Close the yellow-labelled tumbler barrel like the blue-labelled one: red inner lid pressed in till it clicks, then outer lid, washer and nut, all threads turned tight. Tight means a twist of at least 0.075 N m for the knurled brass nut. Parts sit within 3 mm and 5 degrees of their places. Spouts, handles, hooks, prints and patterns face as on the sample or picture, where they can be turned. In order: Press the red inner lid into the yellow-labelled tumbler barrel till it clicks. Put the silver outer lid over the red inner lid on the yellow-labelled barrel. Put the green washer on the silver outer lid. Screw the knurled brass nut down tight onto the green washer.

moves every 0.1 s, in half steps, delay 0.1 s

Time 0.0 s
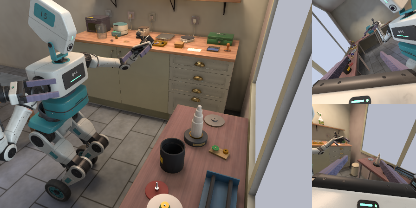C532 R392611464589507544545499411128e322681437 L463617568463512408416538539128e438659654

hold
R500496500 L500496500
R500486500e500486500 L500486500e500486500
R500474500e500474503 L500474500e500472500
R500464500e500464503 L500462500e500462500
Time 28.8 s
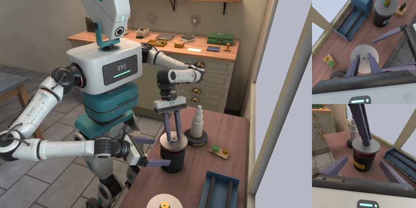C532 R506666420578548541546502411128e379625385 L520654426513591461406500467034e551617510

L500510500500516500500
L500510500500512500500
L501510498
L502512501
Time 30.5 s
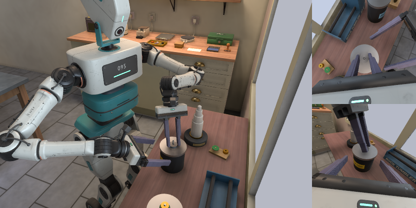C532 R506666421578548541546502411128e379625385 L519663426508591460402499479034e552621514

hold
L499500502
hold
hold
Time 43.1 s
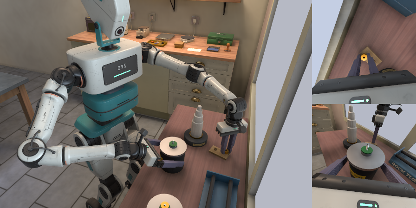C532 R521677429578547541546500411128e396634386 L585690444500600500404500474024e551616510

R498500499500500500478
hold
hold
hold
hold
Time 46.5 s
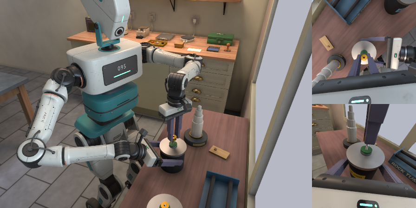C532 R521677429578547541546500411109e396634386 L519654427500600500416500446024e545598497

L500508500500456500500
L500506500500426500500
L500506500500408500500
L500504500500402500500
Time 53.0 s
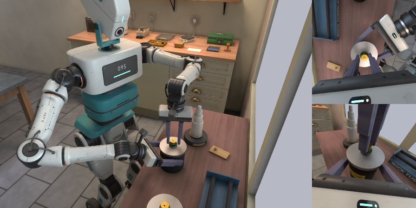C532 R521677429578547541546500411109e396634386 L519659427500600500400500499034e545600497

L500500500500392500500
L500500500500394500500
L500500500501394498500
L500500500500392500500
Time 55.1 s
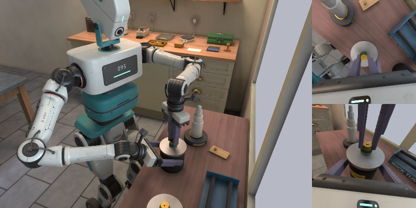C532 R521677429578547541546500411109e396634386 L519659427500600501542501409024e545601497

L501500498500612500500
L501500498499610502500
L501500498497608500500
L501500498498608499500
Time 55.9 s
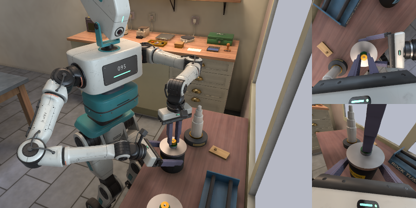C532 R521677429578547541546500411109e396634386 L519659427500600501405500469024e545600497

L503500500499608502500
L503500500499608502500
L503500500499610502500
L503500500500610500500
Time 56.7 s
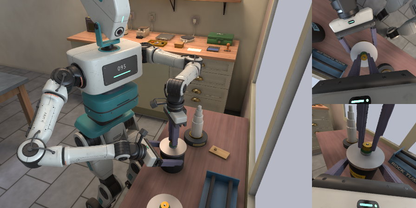C532 R521677429578547541546500411109e396634386 L519659427500600500478500598024e545600497

L504500498500610500500
L504500498500610500500
L504500498500608500500
L504500498500608500500
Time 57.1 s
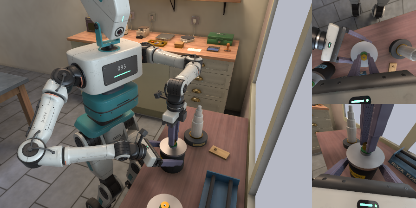C532 R521677429578547541546500411109e396634386 L519659427500600500558500581024e545599498

L504500498500608500500
L504500498500600500510
L502500497500562500500
L502500497498522499500
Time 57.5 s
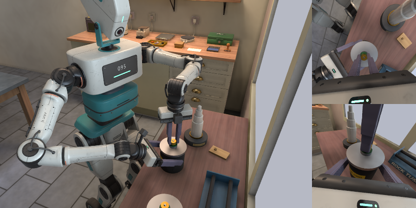C532 R521677429578547541546501411109e396634386 L519659427499600500599501514024e545599498

hold
hold
hold
L499500502
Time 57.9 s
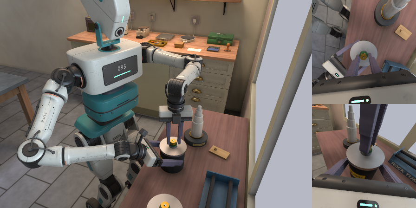C532 R521677429578547541546500411109e396634386 L519659427500600499600500504034e545599498

hold
hold
L500500500502454501500
L500500500502408501500
L500500500500394500500
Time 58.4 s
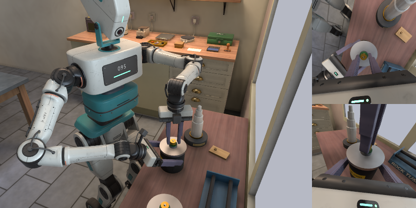C532 R521677429578547541546500411109e396634386 L519659427500600500598501519034e545599498

L499500502500394500500
L500500500500394500500
L500500500500394500500
L500500500500392500500
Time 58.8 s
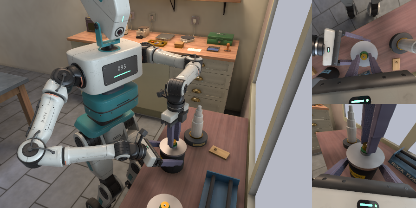C532 R521677429578547541546500411109e396634386 L519659427500600500554500584034e545599498

L500500500500392500500
L500500500500394500500
L500500500500394500500
L500500500500394500500
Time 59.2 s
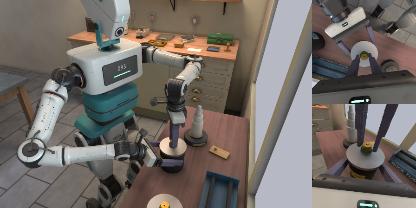C532 R521677429578547541546500411109e396634386 L519659427500600500475500597034e545599497

L500500500500392500500e501508498
L500500500500392500500
L500500500500394500500
L500500500500394500500
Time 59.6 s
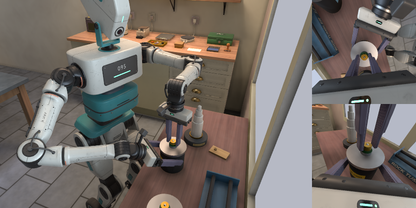C532 R521677429578547541546500411109e396634386 L519660427500600500412500548034e545600497

L500500500500394500500
L500500500500394500500
L500500500500392500500
L500500500500392500500
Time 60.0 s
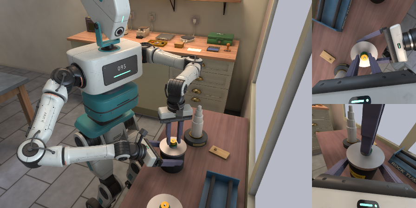C532 R521677429578547541546500411109e396634386 L519659427500600500405500469034e545601497

L500500500500394500500
L500500500500394500500
L500500500500394500500
L500500500500392500500
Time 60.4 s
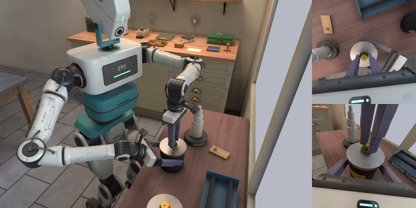C532 R521677429578547541546500411109e396634386 L519659427499600500458500409034e545601497

L500500500500392500500
L502500501501394498500
L502500501501400498486
L500500500500428500500
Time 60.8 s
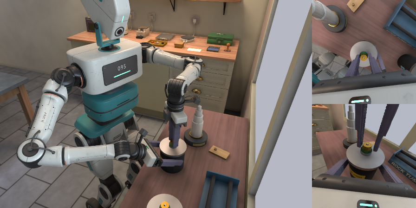C532 R521677429578547541546500411109e396634386 L519659427500600500538500408034e545601497

L498500499500460500500
L500500500500482500500
hold
hold
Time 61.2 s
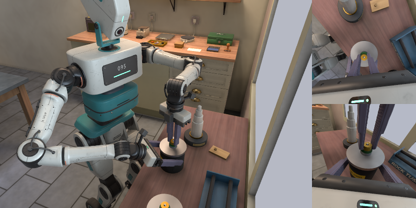C532 R521677429578547541546500411109e396634386 L519659428500600500569500428025e545601497

L501500498500500500494
hold
hold
L502500497500548500500
L502500497500594500500
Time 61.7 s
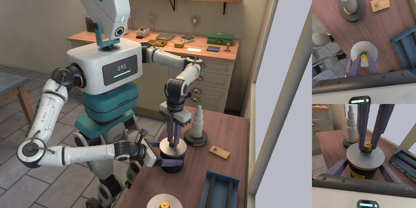C532 R521677429578547541546500411109e396634386 L519659427500600500566500425024e545601497

L501500498499610502500
L501500498499610502500
L501500498500610500500
L501500498500610500500
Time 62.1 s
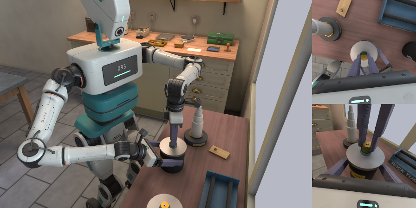C532 R521677429578547541546500411109e396634386 L519660427500600500491500400024e545601497

L501500498500612500500
L503500500500610500500
L503500500500610500500
L503500500500610500500
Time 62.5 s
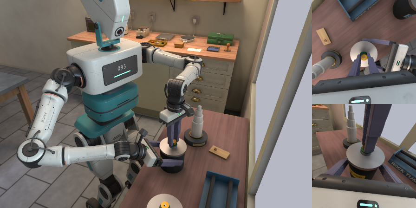C532 R521677429578547541546500411109e396634386 L519660427500600500420500441024e545600497

L503500500500610500500
L503500500500610500500
L503500500500610500500
L503500500500610500500
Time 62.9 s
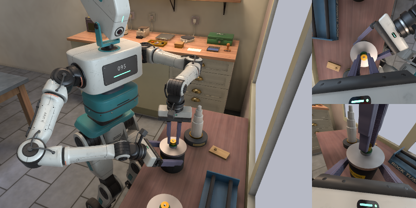C532 R521677429578547541546500411109e396634386 L519660427500600500402500520024e545600497

L503500500500610500500
L503500500500610500500
L503500500500610500500
L503500500500608500500
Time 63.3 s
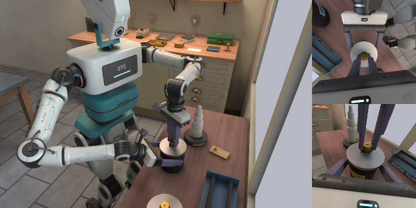C532 R521677429578547541546500411109e396634386 L519660427500600500450500586024e545600497

L503500500500608500500
L503500500500610500500
L504500498500610500500
L504500498500610500500
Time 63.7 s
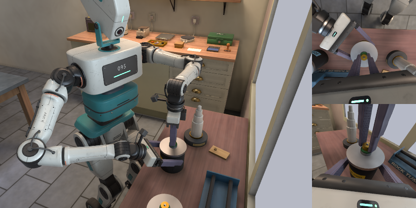C532 R521677429578547541546500411109e396634386 L519660427500600500530500595024e545600498

L504500498500610500500
L504500498500610500500
L504500498500610500500
L504500498498602499510
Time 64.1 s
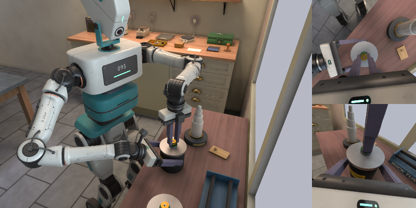C532 R521677429578547541546500411109e396634386 L519660427499600500591500542024e545599497

L504500498498562499500
L504500498500522500500
hold
hold
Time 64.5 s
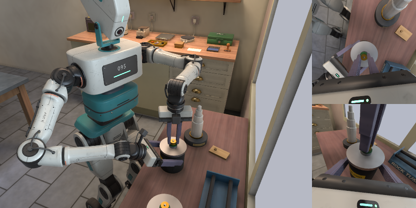C532 R521677429579547541546500411109e396634386 L519660427500600500600500504034e545599497

hold
hold
hold
L500500500500454500500
L499500502500408500500
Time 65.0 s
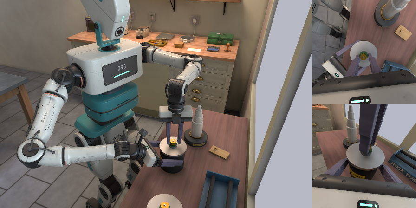C532 R521677429578547541546500411109e396634386 L519660427500600500600500504034e545599497

L499500502500394500500
L500500500500394500500
L500500500500394500500
L500500500500394500500
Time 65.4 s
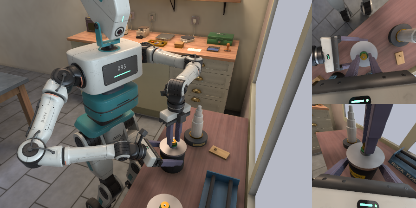C532 R521677429578547541546500411109e396634386 L519660427500600500570500571034e545599498

L500500500500392500500
L500500500500392500500
L500500500500394500500
L500500500500394500500
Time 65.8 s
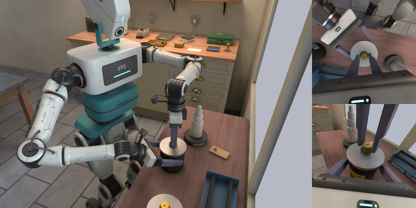C532 R521677429578547541546500411109e396634386 L519660427500600500495500600034e545599498

L500500500500394500500
L500500500500394500500e500508497
L500500500500392500500
L498500499500392500500
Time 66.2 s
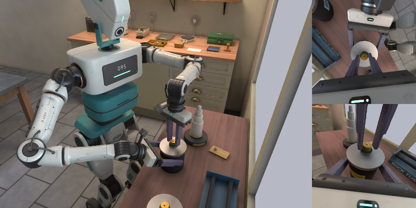C532 R521677429578547541546500411109e396634386 L519660427500600500424500565034e545600497

L498500499500394500500
L500500500500394500500
L502500501500394500500
L500500500500392500500
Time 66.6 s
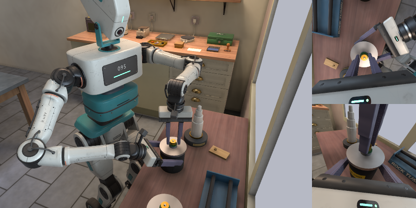C532 R521677429579547541546500411109e396634386 L519660427500600500401500489034e545601497

L500500500500392500500
L500500500500394500500
L500500500500394500500
L500500500500394500500
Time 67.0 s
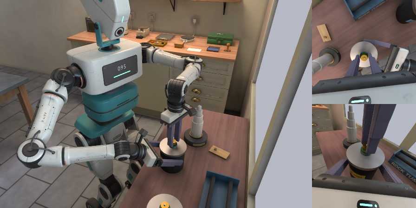C532 R521677429578547541546500411109e396634386 L519660427499600500440500420034e545601497

L500500500500394500500
L499500502501392498500
L499500502501392498500
L500500500500400500486
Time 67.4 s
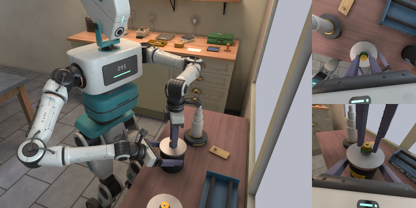C532 R521677429578547541546500411109e396634386 L519660427500600500518500402034e545601497

L500500500500428500500
L502500501500460500500
L500500500500482500500
hold
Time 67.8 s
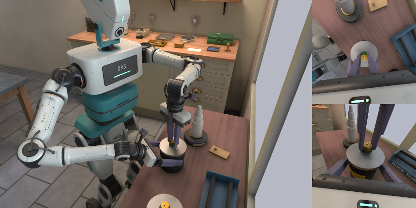C532 R521677429578547541546500411109e396634386 L519660427500600500567500426025e545601497

hold
L501500498500502500494
hold
hold
L501500498500546500500
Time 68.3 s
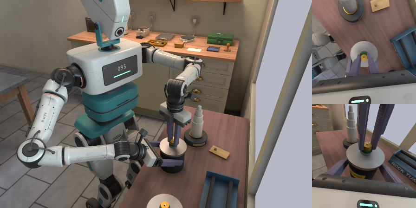C532 R521677429578547541546500411109e396634386 L519660427500600500569500428025e545601497

L501500498500594500500
L501500498500610500500
L501500498500610500500
L501500498500610500500
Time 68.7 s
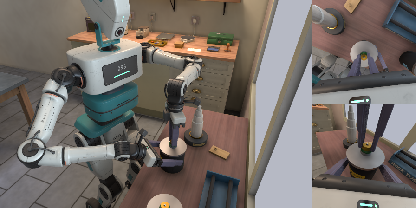C532 R521677429578547541546500411109e396634386 L519660427500600500511500401025e545601497

L501500498500610500500
L503500500500610500500
L503500500500610500500
L503500500500610500500
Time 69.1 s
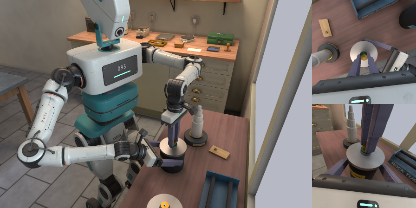C532 R521677429578547541546500411109e396634386 L519660427500600500433500425025e545601497

L503500500500610500500
L503500500500610500500
L503500500500610500500
L503500500500610500500
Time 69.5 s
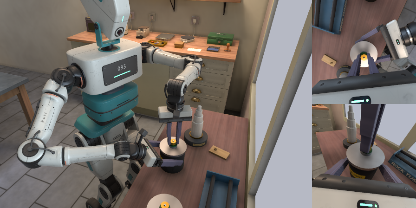C532 R521677429579547541546500411109e396634386 L519660427500600500400500500025e545600497

L503500500500610500500
L503500500500610500500
L503500500500610500500
L503500500500608500500
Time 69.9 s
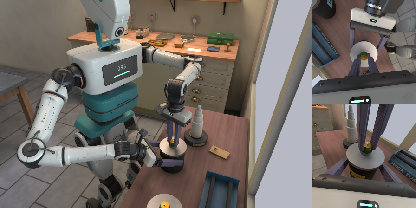C532 R521677429579547541546500411109e396634386 L519660427500600500433500574025e545600498

L503500500500608500500
L503500500500610500500
L504500498500610500500
L504500498500610500500
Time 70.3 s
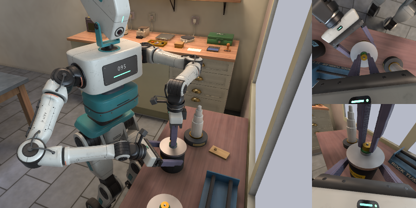C532 R521677429579547541546500411109e396634386 L519660427499600500510500600025e545600498

L504500498500610500500
L504500498500610500500
L504500498498608499500
L504500498498608499500
